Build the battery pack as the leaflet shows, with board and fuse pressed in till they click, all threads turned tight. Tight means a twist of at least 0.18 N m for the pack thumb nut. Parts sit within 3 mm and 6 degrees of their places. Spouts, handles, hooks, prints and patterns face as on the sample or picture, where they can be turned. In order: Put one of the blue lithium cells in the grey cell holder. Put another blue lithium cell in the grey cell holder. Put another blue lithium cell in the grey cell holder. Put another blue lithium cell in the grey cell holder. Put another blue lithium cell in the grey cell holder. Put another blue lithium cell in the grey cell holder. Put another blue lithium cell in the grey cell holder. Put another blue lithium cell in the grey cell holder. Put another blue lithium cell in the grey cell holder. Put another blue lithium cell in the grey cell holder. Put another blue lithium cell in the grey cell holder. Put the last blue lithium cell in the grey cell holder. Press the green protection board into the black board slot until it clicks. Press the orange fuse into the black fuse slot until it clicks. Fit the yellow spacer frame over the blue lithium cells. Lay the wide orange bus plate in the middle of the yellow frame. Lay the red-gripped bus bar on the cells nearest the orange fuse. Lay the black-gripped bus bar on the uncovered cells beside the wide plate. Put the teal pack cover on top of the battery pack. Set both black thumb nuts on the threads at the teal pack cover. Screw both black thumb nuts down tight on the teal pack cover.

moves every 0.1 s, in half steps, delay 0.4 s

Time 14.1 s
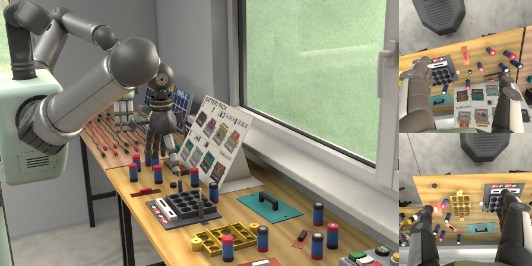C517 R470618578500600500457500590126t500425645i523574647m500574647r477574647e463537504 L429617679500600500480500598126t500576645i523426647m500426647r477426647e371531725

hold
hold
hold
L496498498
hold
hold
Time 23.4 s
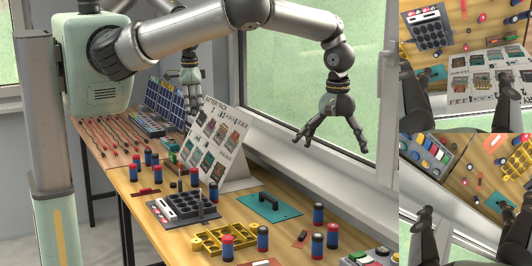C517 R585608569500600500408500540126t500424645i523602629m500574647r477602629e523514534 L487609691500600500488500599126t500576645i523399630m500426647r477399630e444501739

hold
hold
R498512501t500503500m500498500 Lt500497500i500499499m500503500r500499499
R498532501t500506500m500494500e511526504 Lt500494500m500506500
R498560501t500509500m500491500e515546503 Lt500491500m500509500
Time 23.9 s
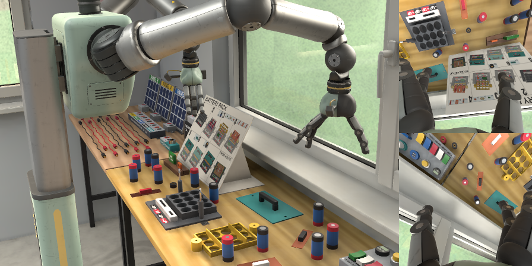C517 R586609570500600500408500540126t500424645i523602629m500574647r477602629e523514534 L488609691500600500488500599126t500576645i523399630m500426647r477399630e444502740

R498584501t500510500m500489500e518564504 Lt500490500m500510500
R498604501t500510500m500489500e519572508 Lt500490500i500498498m500511500r500498498
R497614500500498500500t500508500m500489500e518578514 Lt500492500m500511500
R497610502t500507499m500489499e515578516 Lt500493500m500511500
R497600502t500506499m500489499e513566520 Lt500494500m500511500
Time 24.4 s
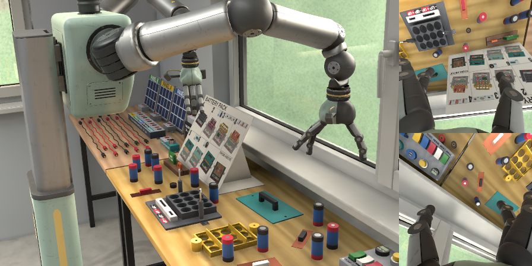C517 R586619570500600500408500540117t500431645i523602629m500566647r477602629e526523534 L488609691500600500488500599117t500569645i523399631m500434647r477399631e444502740

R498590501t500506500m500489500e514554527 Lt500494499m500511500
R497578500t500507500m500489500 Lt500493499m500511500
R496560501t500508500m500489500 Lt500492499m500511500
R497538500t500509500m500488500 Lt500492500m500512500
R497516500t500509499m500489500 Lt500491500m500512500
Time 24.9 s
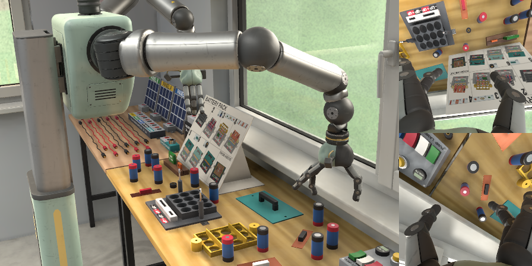C517 R586648571499600500408499539090t500442645i523602629m500550646r477602629e529541538 L488609691500600500488500599090t500558646i523400631m500450647r477400631e444501740

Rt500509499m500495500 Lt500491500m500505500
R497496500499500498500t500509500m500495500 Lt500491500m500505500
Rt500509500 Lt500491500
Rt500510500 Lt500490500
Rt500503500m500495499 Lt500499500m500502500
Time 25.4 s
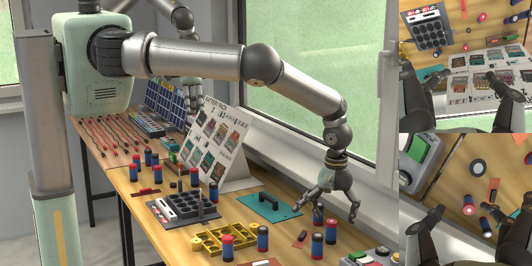C517 R586661571500600500408499539064t500453645i523602629m500534647r477602629e530547540 L488609691500600500488500599064t500547645i523400631m500466647r477400631e444501740

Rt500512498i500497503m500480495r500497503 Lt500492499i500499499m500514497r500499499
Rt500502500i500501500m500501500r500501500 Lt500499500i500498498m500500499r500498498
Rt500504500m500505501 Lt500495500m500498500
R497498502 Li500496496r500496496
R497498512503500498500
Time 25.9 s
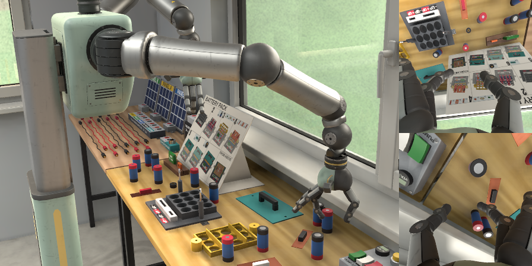C517 R586660570500600500408500539048t500463645i523602629m500529646r477602629e530547540 L488609691500600500488500599050t500538645i523400631m500470647r477400631e444501740

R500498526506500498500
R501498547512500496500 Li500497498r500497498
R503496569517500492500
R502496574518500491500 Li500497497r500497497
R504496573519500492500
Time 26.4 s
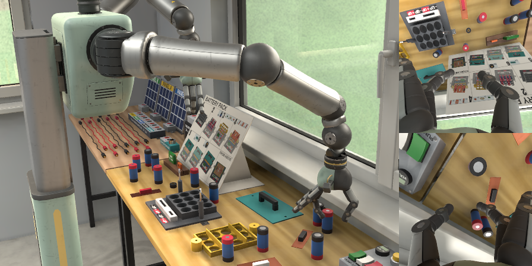C517 R586660572501600501408500539045t500467645i523601630m500530646r477601630e530547540 L488609691500600500488500599045t500533645i523400632m500470647r477400632e444501740

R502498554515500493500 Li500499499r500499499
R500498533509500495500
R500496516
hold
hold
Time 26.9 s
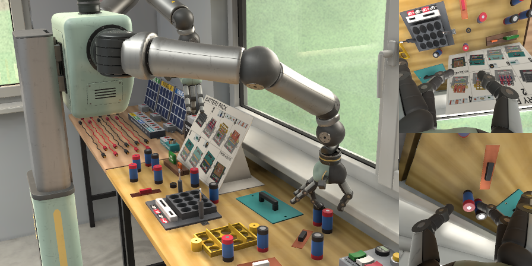C517 R587660591506598517408499539045t500468645i523601631m500530646r477601631e530549541 L488609691500600500488500599045t500533645i523397629m500470647r477397629e444501740

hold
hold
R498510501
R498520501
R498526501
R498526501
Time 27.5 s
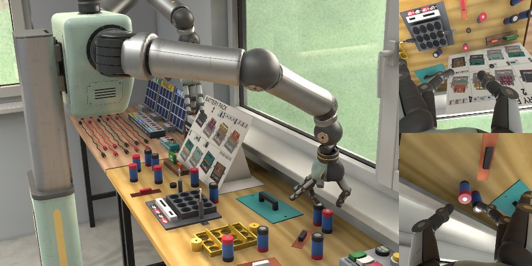C517 R587660594508598519408500539045t500468645i523601631m500530646r477601631e530550541 L488609691500600500488500599045t500533645i523397629m500470647r477397629e444501740

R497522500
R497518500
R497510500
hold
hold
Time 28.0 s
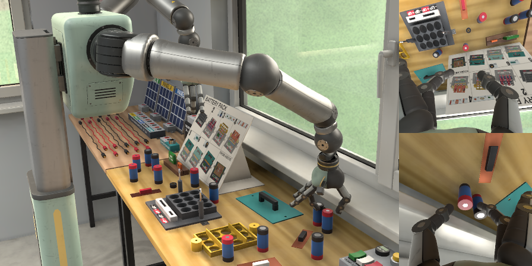C517 R587667594508598519408500539045t500468645i523601631m500530646r477601631e530554543 L488609691500600500488500599045t500533645i523397629m500470647r477397629e444501740

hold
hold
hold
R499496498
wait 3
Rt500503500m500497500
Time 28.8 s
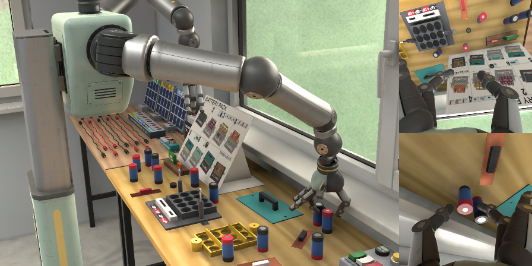C517 R588668594508598519408500539045t500468645i523601631m500530646r477601631e530555544 L488609691500600500488500599045t500533645i523397629m500470647r477397629e444501740

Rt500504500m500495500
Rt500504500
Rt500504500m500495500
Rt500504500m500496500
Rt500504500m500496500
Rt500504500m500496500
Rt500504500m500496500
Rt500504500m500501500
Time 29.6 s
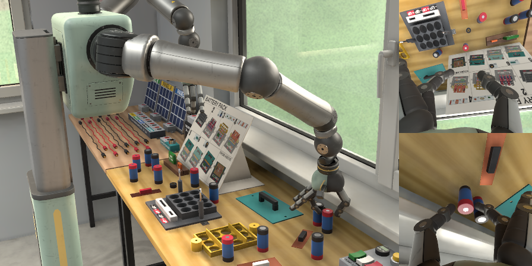C517 R588668594508598519408500539033t500473645i523601631m500524646r477601631e530555544 L488609691500600500488500599045t500533645i523397629m500470647r477397629e444501740

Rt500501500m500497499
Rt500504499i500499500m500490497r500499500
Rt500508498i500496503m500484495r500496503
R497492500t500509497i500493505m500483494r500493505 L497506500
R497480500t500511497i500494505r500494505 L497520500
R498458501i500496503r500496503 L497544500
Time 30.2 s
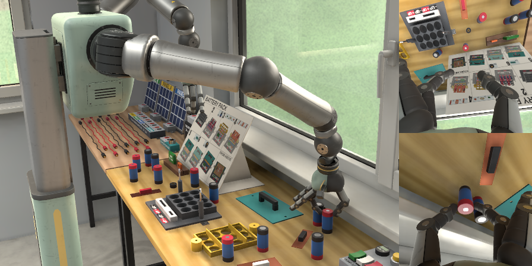C517 R588668594508598519408500539029t500476645i523601631m500523647r477601631e530555544 L488609691500600500488500599045t500533645i523397629m500470647r477397629e444501740

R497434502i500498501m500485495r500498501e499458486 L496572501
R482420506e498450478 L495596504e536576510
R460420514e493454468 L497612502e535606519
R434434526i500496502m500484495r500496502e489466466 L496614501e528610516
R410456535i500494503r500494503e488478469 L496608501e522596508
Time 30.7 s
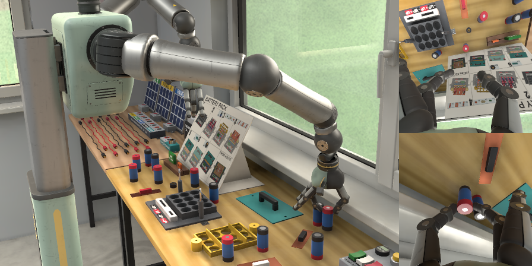C517 R588663594508598519408500539026t500476645i523591639m500520646r477591639e530550541 L488616691500600500488500599045t500533645i523397629m500470647r477397629e448507740

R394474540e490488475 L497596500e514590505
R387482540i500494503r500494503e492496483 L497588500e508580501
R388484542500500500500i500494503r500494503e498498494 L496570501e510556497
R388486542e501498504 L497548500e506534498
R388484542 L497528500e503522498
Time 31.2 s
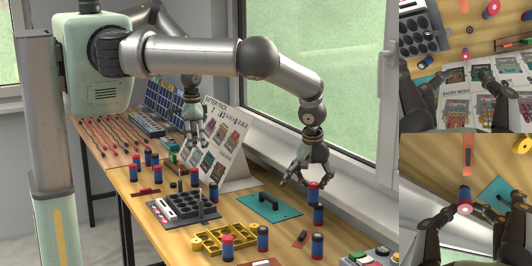C517 R571646600508598519408500539026t500477645i523585642m500520646r477585642e526541530 L488646692499600500488500599045t500533645i523397629m500470647r477397629e455535743

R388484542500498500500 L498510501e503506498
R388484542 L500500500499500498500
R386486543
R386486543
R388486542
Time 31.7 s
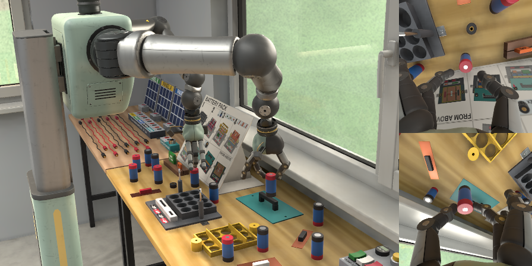C517 R540642611508598519408500540026t500477645i523579645m500520646r477579645e527540531 L487661692499600500488499599045t500533645i523397629m500470647r477397629e457544742

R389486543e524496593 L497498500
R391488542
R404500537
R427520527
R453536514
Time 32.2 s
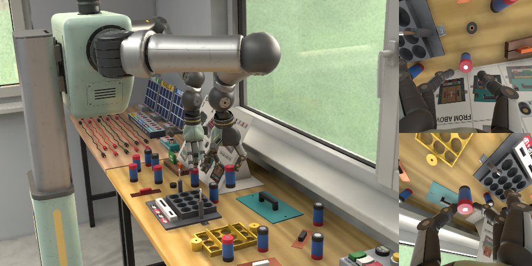C517 R509639622508598520408500539026t500477645i523579645m500520646r477579645e532540549 L488661692500600500488500599045t500533645i523397629m500470647r477397629e457543742

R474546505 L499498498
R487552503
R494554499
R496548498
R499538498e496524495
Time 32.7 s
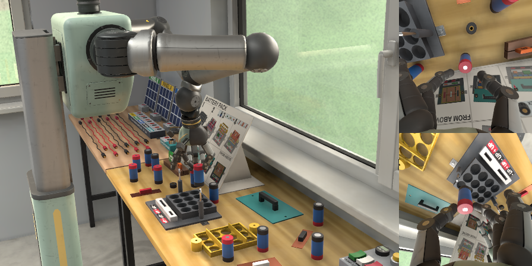C517 R490644629508598519408500539026t500477645i523579645m500520646r477579645e533548569 L488661692500600500488500599045t500533645i523397629m500470647r477397629e457543742

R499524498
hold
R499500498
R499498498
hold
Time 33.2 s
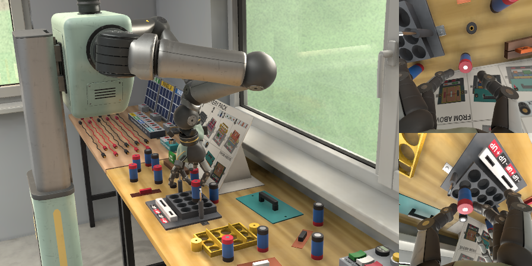C517 R489657630508598519408500539026t500477645i523579645m500520646r477579645e532556568 L488661692500600500488500599045t500533645i523397629m500470647r477397629e457544742

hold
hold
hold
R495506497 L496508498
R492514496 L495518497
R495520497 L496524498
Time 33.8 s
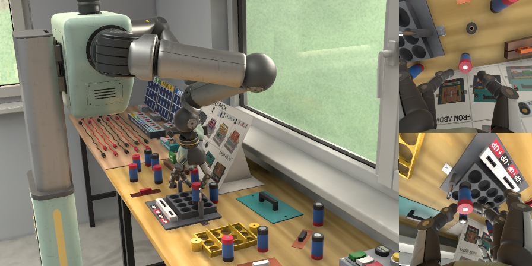C517 R489657630508598519408500539026t500477645i523579645m500520646r477579645e532557568 L488661692500600500488500599045t500533645i523397629m500470647r477397629e457544742

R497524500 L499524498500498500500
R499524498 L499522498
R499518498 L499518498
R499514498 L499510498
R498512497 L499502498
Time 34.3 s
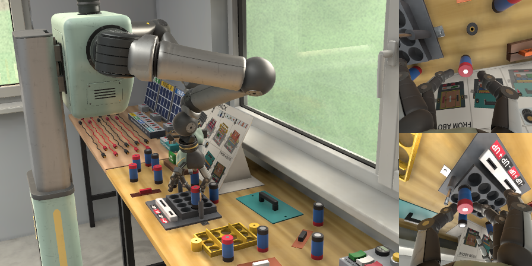C517 R488662629508598519408500539026t500477645i523579645m500520646r477579645e531560568 L487666692500600500487500599045t500533645i523397629m500470647r477397629e457547741

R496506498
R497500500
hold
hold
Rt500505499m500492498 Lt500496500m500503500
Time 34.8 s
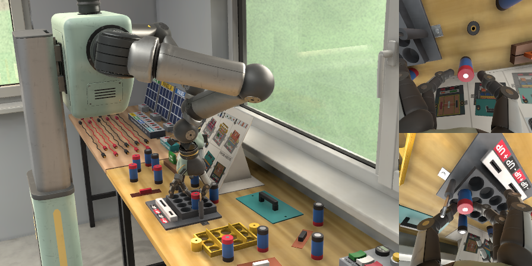C517 R488666629508598519408500539026t500477645i523579645m500520646r477579645e530563567 L487668692500600500487500599045t500533645i523397629m500470647r477397629e458549741

R499498498t500499500m500499500 Lt500495500m500505500
Rm500501500 Lt500495500
Lt500495500m500505500
Rt500499500m500501500 Lt500495500m500505500
Rm500501500 Lt500495500m500505500
Rt500496500m500504500 Lt500495500m500505500
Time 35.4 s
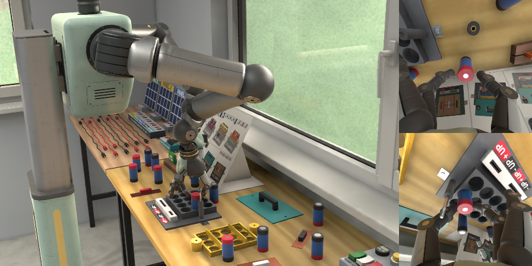C517 R488666629508598519408500539029t500475645i523579645m500521647r477579645e530563567 L487668692500600500487500599039t500530645i523397629m500473647r477397629e458549741

Rt500495500 Lt500499500m500505500
Rt500497500 Lt500496499i500501501m500506498r500501501
Rt500499500i500511494m500502500r500511494 Lt500492497i500506505m500511496r500506505
Ri500515491r500515491 Lt500488496m500516494
Ri500519488r500519488 Li500506505r500506505
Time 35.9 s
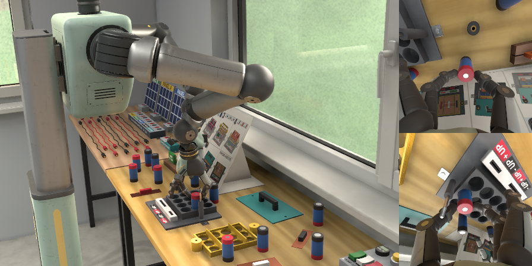C517 R488666629508598519408500539034t500473645i523579645m500524647r477579645e530563567 L487668692500600500487500599029t500524645i523397629m500478647r477397629e457549741

R499490498i500513491r500513491 Lt500488496i500506505m500516494r500506505
R499476498i500510493r500510493 Li500506505r500506505
R502454496i500506495r500506495 L499492498i500507505r500507505
R508430491e509444498 L497484500t500489497i500507504r500507504
R526428477497500500500 L499472486
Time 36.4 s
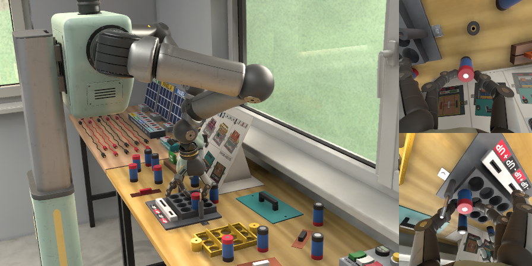C517 R488666629508598519408500539039t500471645i523594636m500527647r477594636e531563567 L487668692500600500487500599026t500524645i523403634m500480646r477403634e458549741

R548450455496500501500 L503464462i500506504r500506504
R571478435494500502500 L511460430i500507504r500507504e545482460
R587498419494500502500 L518460402
R593510415494500502500 L518462384i500503501r500503501
R593514415492500503500e472486395 L516466381i500502501r500502501
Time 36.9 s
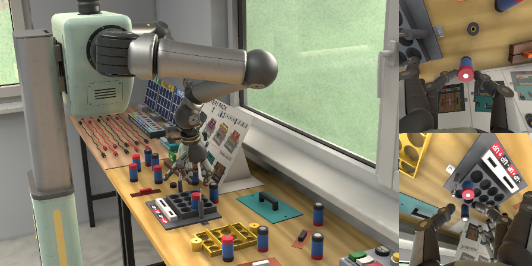C517 R492651626508598518408500539039t500471645i523602629m500527647r477602629e533550560 L487664690500600500487500599026t500523645i523413640m500480646r477413640e459547740

R593514417492500503500e471484414 L516464384i500503501r500503501
R592512420494500502500e470486429 L515464386
R591510419494500502500e473486445 L515466389500500500500
R591512419494500502500 L514468398
R591512419494500502500 L513474419
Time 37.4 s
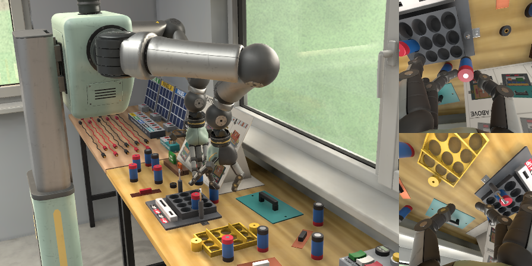C517 R517652605505599512408500539039t500471645i523602629m500527647r477602629e526545530 L492655662500600500487500599026t500523645i523419644m500480646r477419644e476545720

R591512419491500502500 L507484447
R591510421491500502500 L502490473
R589512423494502502500
R588512424494502502500e508500514 L498496501
R580510430493500501500e515498526 Le503494498
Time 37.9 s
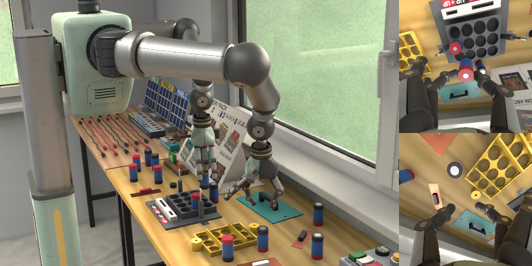C517 R543656582502600507408499539039t500471645i523602629m500527647r477602629e520543518 L497647635500600500487500599026t500523645i523422645m500480646r477422645e486543699

R565506444
R542502462497500500500
R520500480
R505498493
R498498501
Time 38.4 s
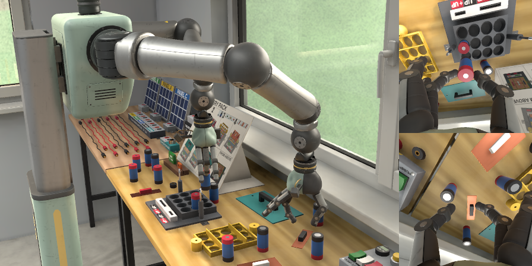C517 R568660561500600501408500539039t500471645i523602629m500527647r477602629e522543521 L497646633500600500487500599026t500523645i523422645m500480646r477422645e486542698

hold
hold
hold
hold
hold
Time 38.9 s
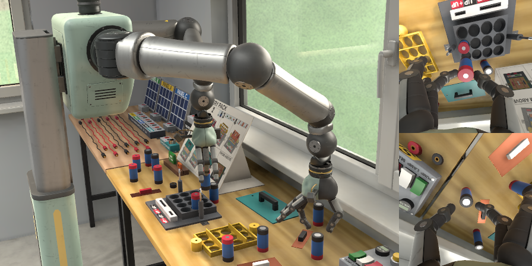C517 R572661557500600500408500539039t500471645i523602629m500527647r477602629e522544522 L497646633500600500487500599026t500523645i523422645m500480646r477422645e486542698

L497498502
R497498502
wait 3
R497506502t500498500m500503500 L500506503
R494516505498500501500t500497500m500504500 L502514503
R495522504 L502522503
R498524504 L500528503
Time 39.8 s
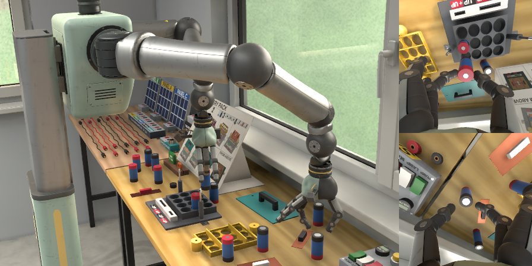C517 R572661558500600500408500539039t500471645i523602629m500527647r477602629e522544522 L497646633500600500487500599026t500523645i523422645m500480646r477422645e486542698

R497522502 L497530500
R497516500 L497528500
R497508500 L496530501
L497530502
L498530501
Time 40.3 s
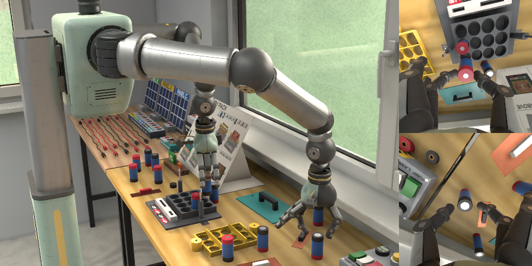C517 R572667559499600500408500539045t500468645i523602629m500531647r477602629e524547525 L498653634500600500487500599026t500523645i523422645m500480646r477422645e486547697

L498530501
R497498500 L498524501
L497520500
L498516501
L497512502
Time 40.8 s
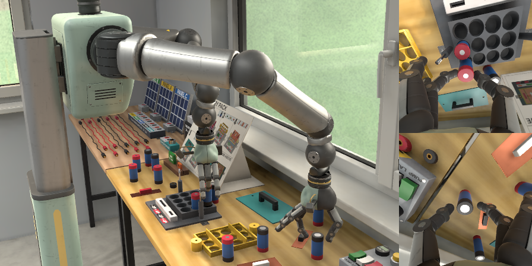C517 R572668558500600500408500539045t500468645i523602629m500531647r477602629e524548525 L498662634500600500487500599026t500523645i523422645m500480646r477422645e486553696

L496506501
hold
hold
Rt500502500m500497500 L498498501t500492498m500513496r500501500
Rt500506500m500494500 Lt500497499m500504499r500501500
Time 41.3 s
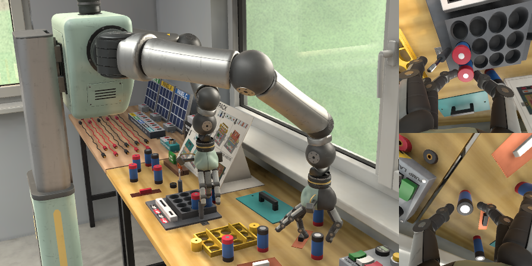C517 R572668558500600500408500539045t500468645i523602629m500531647r477602629e524548525 L498666634500600500487500599026t500523645i523422645m500480646r477422645e485556695

Lt500501500m500499500r500499500
Rt500506500m500494500 Lr500499500
Rt500506500m500494500 Lt500501500m500499500
Rt500506500m500494500 Lt500501500
Rt500506500m500494500 Lt500503500m500497500
Rt500502499m500496498 Lt500505500m500496500
Rt500506498i500497503m500489496r500497503 Lm500497500
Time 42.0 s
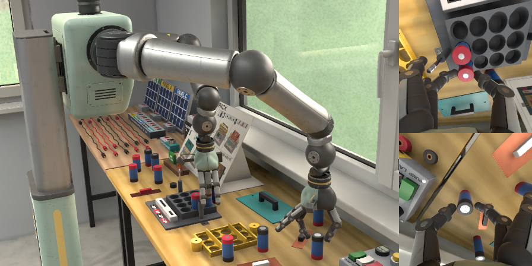C517 R572668558500600500408500539033t500474645i523602629m500524647r477602629e524548525 L498666634500600500487500599030t500525645i523422645m500478647r477421645e485556695

Rt500510496i500494505m500483493r500494505 Lt500502500i500492496m500498500r500492496
R498496501t500511496m500483494 Li500486492m500499500r500486492
R498484501t500512496i500494505m500483494r500494505 L497486500t500499500i500486492m500499500r500486492
R495470504i500494505r500494505 L497470502500502500500i500487491r500487491e504474499
R485452514i500493505r500493505 L493448511500506500500i500489492r500488491
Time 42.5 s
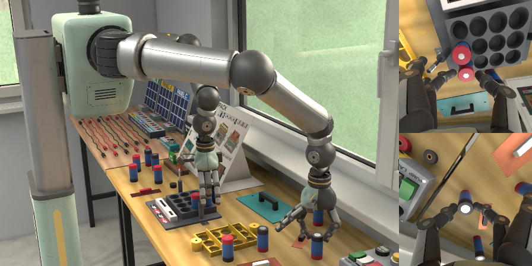C517 R572668558500600500408500539027t500476645i523601630m500521647r477601630e524548525 L498666634500600500487500599037t500529645i523422645m500474647r477421645e485556695

R471440528 L487434523502512499500i500491493
R448446553 L477442546500524500500r500494495
R428462577i500495503r500495503e502484503 L467460571500538500500i500496497
R418476587i500494503r500494503e510490515 L459480593500548500500
R417480588e516494523 L454492604500556500500r500499499
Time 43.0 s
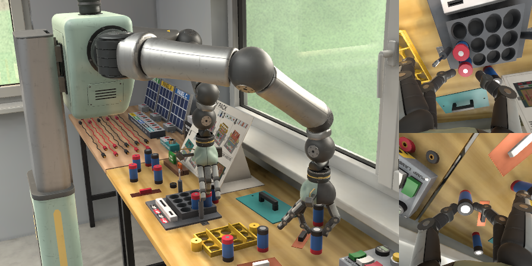C517 R570661560500600500408500539026t500477645i523592638m500521646r477592638e522544522 L498658635500600500491500600038t500529645i523403633m500473647r477402633e486548698

R417484588i500495503r500495503e519498534 L453498608500558500500
R417482588500500500500i500495503r500495503e522498544 L453496608500558500500
R415482587 L451496607501560502500
R415482587i500498501r500498501 L453496605500560500500e417494592
R417484588 L453498605500558500500e396514601
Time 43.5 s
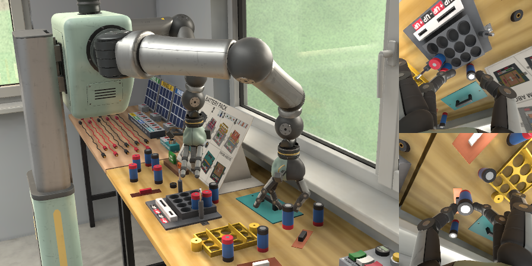C517 R550653581500600500408500539026t500477645i523584642m500521646r477584642e524541526 L488651657500600500532500595038t500529645i523397629m500473647r477398629e476538721

R415484589500500500500 L453498605500556500500e387524593
R415482589 L457498594500552500500e389524576
R417482588 L465498578502544499500e408516554
R417484585 L475498553502530499500
R418484584 L487496528500518500500
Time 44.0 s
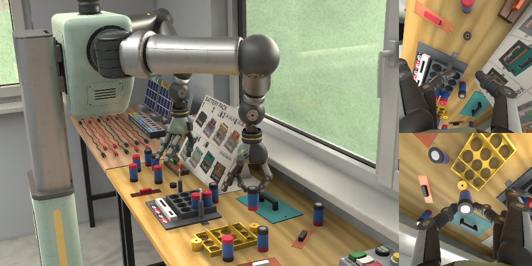C517 R527649605500600500408500539026t500477645i523580644m500521646r477580644e531541543 L475650686500600499577500564038t500529645i523397629m500473647r477398629e450538747

R417484585e498494621 L494498512501510502500
R417482585e486474625
R417482585e480482620
R417484582e471496612
R422494576e468504601
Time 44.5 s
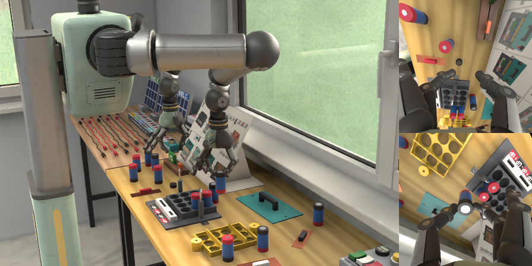C517 R504645629500600500408500539026t500477645i523581644m500521646r477581644e533542573 L468650702500600499593500538038t500529645i523397629m500473647r477398629e434539755

R434508565e465502588
R455526543
R476540524
R487548510
R496550501
